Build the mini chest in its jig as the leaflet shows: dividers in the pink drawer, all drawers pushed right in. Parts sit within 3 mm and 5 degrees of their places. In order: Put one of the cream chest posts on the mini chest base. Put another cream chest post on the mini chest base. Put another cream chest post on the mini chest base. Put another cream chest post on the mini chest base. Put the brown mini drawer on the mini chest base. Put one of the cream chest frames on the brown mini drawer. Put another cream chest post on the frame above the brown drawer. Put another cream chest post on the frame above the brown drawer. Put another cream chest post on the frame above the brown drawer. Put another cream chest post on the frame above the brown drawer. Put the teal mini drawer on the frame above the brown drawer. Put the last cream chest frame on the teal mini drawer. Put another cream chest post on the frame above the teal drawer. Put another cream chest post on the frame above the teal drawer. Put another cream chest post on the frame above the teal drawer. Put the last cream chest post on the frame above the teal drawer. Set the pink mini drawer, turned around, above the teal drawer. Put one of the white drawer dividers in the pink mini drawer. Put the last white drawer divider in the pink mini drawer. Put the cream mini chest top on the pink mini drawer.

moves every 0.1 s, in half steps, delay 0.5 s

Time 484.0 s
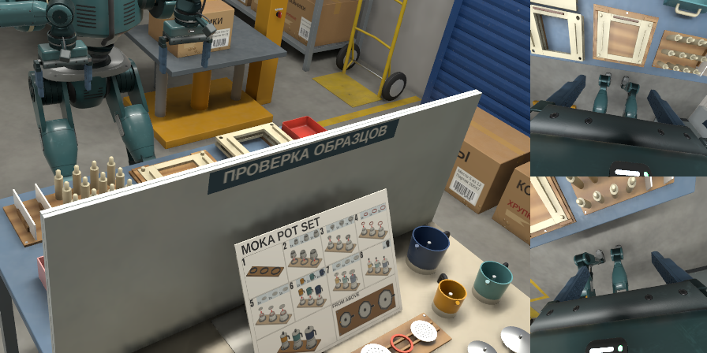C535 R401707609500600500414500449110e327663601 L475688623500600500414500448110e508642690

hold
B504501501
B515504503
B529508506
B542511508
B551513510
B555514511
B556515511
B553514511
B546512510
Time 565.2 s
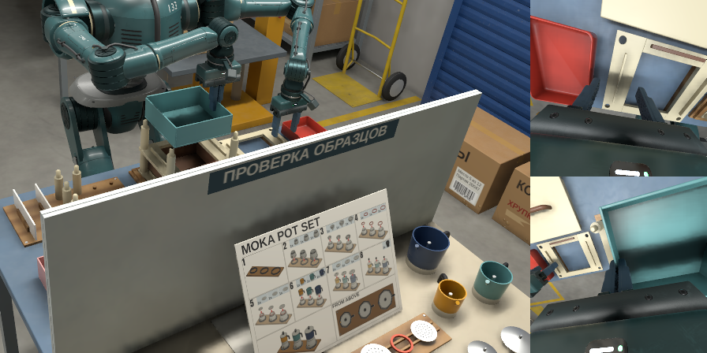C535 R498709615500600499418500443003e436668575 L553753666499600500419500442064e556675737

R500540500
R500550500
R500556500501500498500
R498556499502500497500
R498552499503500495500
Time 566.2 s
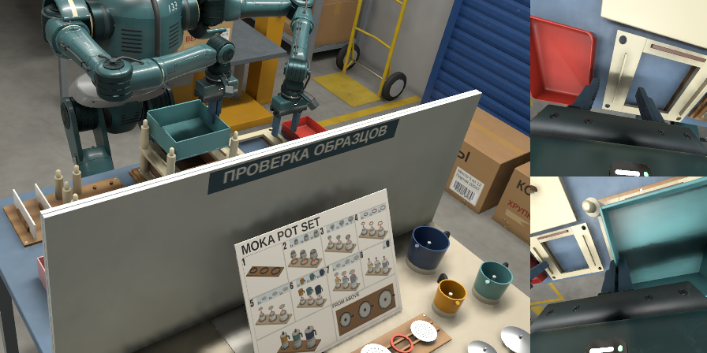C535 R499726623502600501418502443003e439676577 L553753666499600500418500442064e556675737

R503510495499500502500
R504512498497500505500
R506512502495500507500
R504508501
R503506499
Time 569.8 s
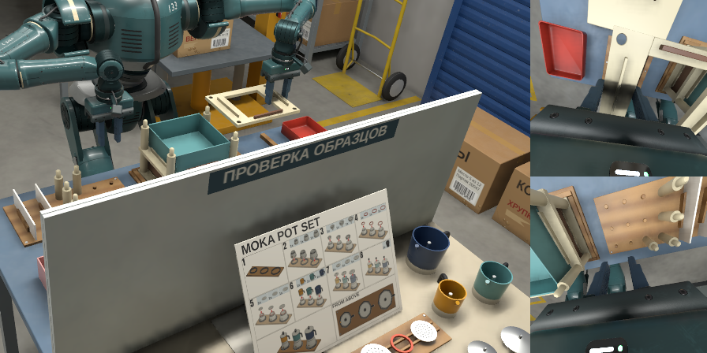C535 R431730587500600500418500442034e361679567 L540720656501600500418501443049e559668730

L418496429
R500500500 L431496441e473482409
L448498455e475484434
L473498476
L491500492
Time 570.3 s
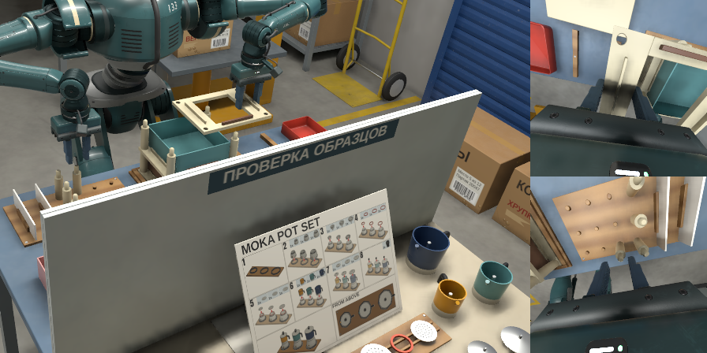C535 R414739579500600500418500442034e340678581 L518717637501600501418501443049e561657701

hold
hold
hold
hold
hold
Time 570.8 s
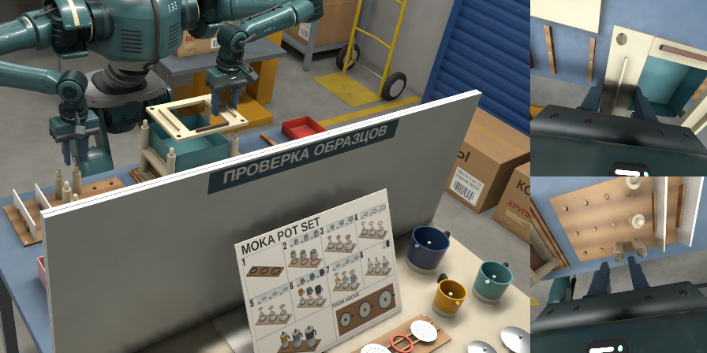C535 R414740578500600500418500442034e339678582 L504717625501600500418501443049e556653678

L493502493
L486504488
L483506486
L487506487
L491508492
L495510497
L498516499
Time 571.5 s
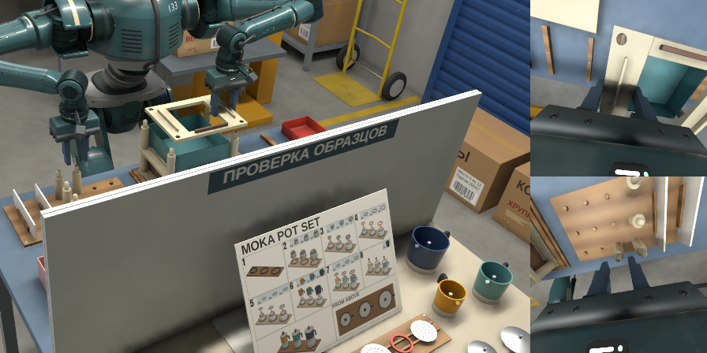C535 R414739578500600500418500442034e339678582 L504717624500600500418500443049e555653678

L498520499
L498522499
L500524500
L500524500
L500520500
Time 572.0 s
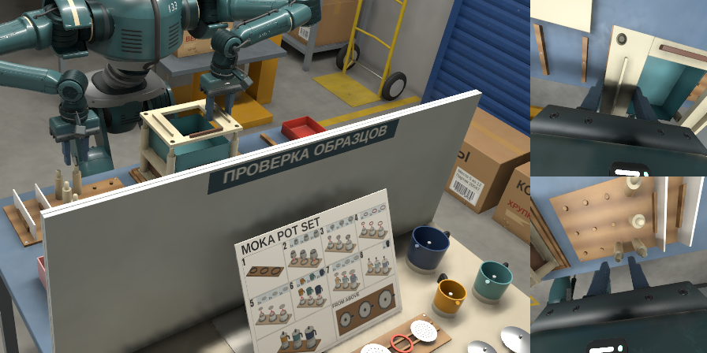C535 R414739578500600500418500442034e339678582 L501720621500600500418500443049e554654673

L500512500
hold
hold
R500520500 L500502500500500500515
R500542500
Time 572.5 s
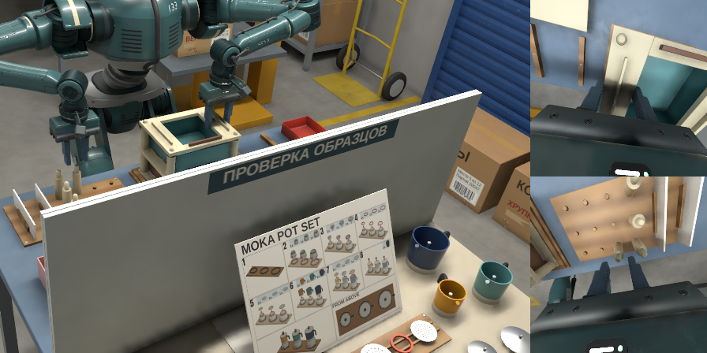C535 R414739578500600500418500442034e339678582 L501726621500600500418500443049e554657672

R502560501
R502566501501500498500 L500496500
R500556500 L503476499
R500538500500500500479 L506454499500502500472
R500518500 L517454500500510500500
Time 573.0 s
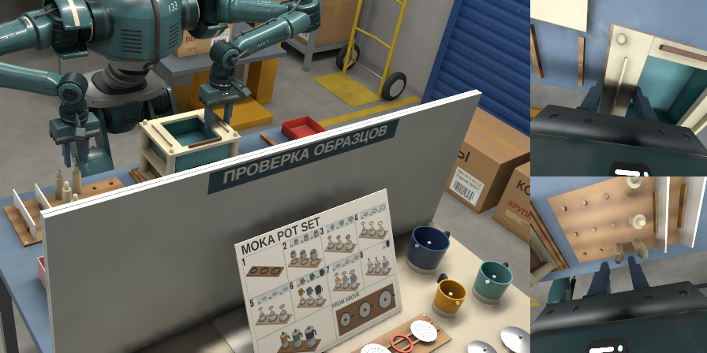C535 R414743578500600500418500442034e339678582 L501727621501600500418501443054e554658672

R500506500 L529468500500520500500
R500500500 L542482499500528500500e511496530
L549492499500534500500e514502533
L552500499500536500500e513508531
R500496500 L552502499500536500500
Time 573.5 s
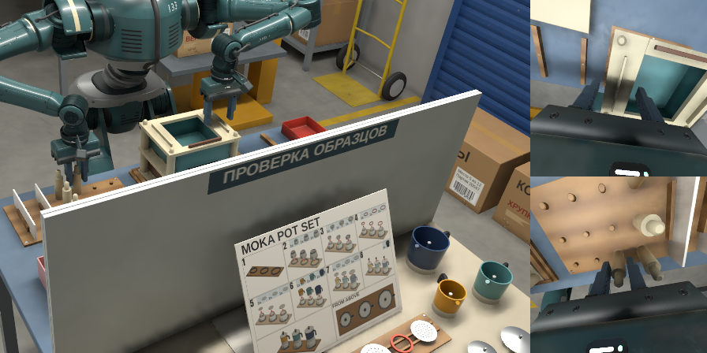C535 R414757578500600500418500442024e341682581 L502721621501600500417500444059e554656673

R502476501 L554504498500536500500
R508454503 L556508497500538500500
R527436506e516488484 L557518498500538500500
R548428511e538488465 L556526499501536498500
R564430517e560498454 L554530498499536497500
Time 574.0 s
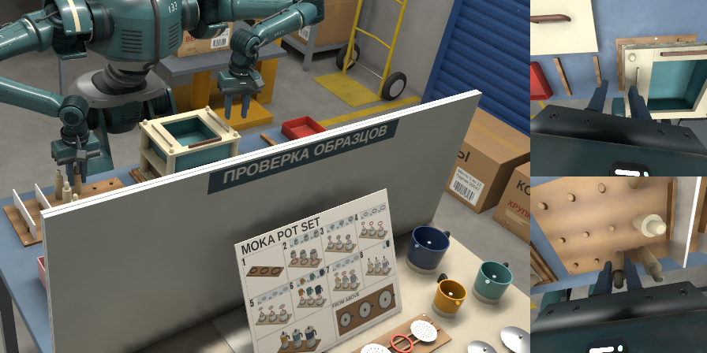C535 R414757578500600500418500442021e341683580 L514718621500600500404500471036e557655681

R572434518e574496449 L553530497498536499500
R576436520e585492449 L553532497500536500500
R576436520 L554534498500536500500
R576434520 L554532498498536499500
R577434519 L553532500498536499500
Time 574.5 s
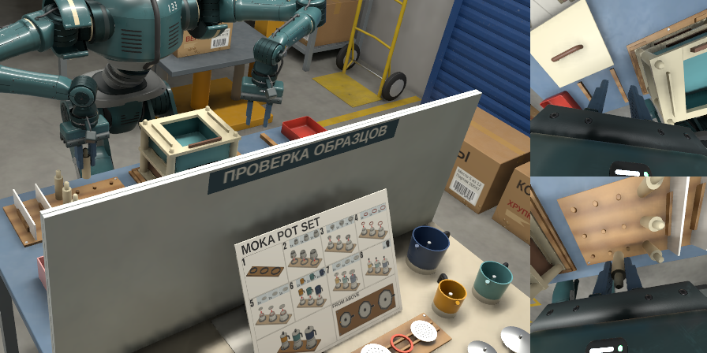C535 R421741580500600500418500443021e345680577 L529722621500600500400500505036e560660688

R577436519 L554532498501538498500
R579440520 L554534498501538498500
R585450521 L553532497500536500500
R591466526e605474499 L554532498498536499500
R596482527e605476506 L554532498498536499500e499508502
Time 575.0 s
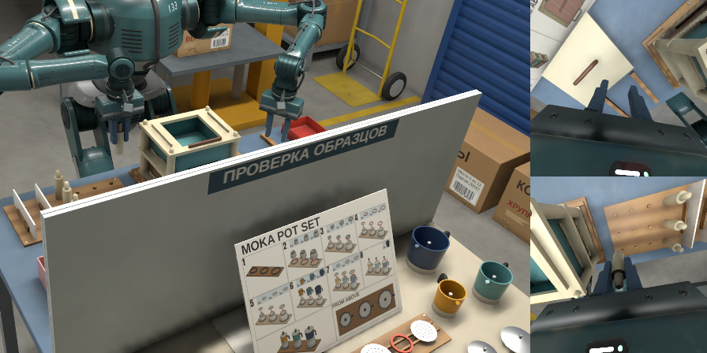C535 R442723586500600500418500443021e369678565 L544731620500600499408500539036e562666693

R598492526498500499500 L552532499500536500500
R598496526 L543524498500530500500
R598498526 L530520499498522499500
R601498525 L517510500499512497500
R601496525
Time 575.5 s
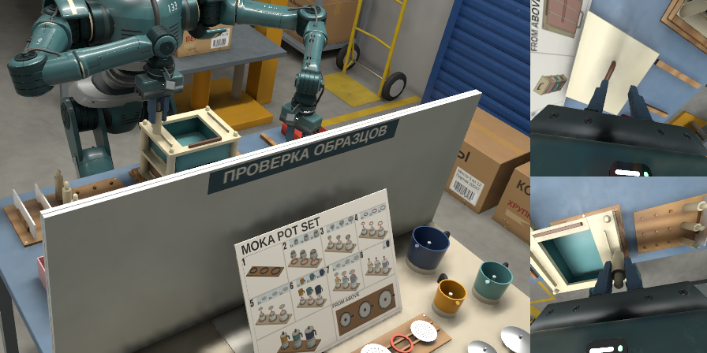C535 R463710592500600501418500443021e396670561 L557739620500600500425500566036e563671694

R600496524 L500500500500500500500
R595498524
R580500521
R560500514
R533500505499502497500
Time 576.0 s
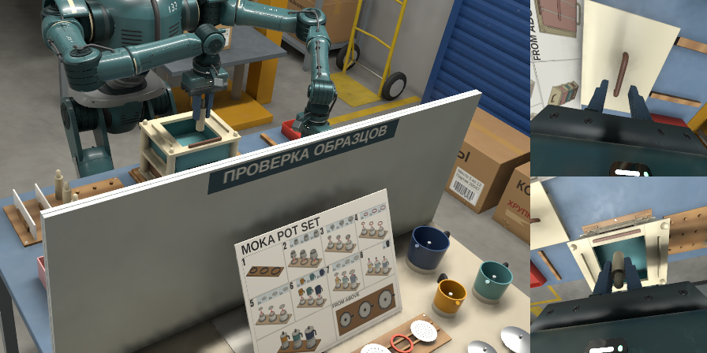C535 R493709601499600500418500443021e424667568 L568746620500600500443500582036e563673693

R510500500
R501500498500500500500
R498500499
hold
hold
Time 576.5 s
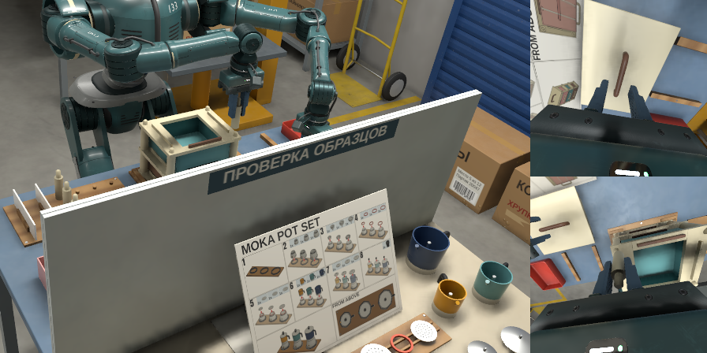C535 R514708607499600500418500443021e444665581 L567746620500600500443500582036e562673693

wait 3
R500508500
R502516501
R502522501
R500524500
R500524500
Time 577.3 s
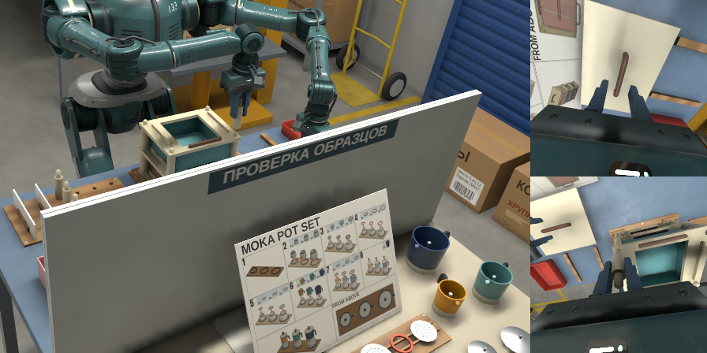C535 R514708607500600500418500443021e445665582 L567746620500600500443500582036e563673693

R500522500
R500514500
R500506500
hold
hold
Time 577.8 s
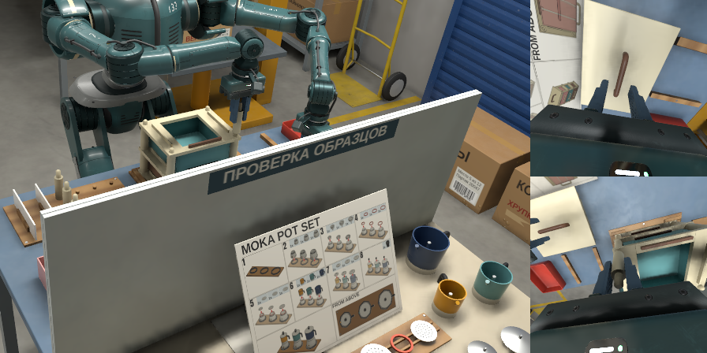C535 R514712607500600500418500443021e445667582 L567746620500600500443500582036e563673693

R500504500500500500515
hold
hold
hold
R500486500
R501462498
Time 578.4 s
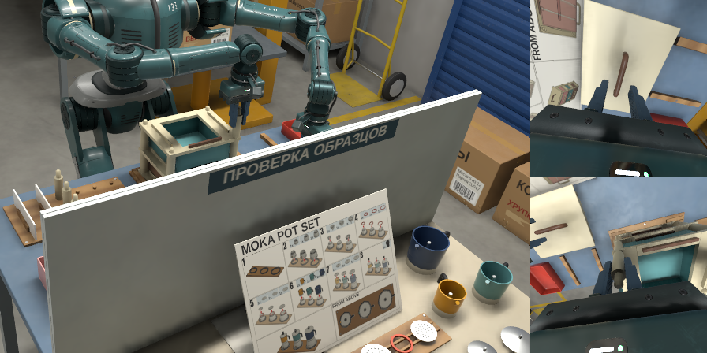C535 R514715607500600500418500443021e444669582 L567746620500600500443500582036e563673693

R498438499
R495418497
R477426487498500499497e477450491
R450456471e451458469
R427490458e429482452
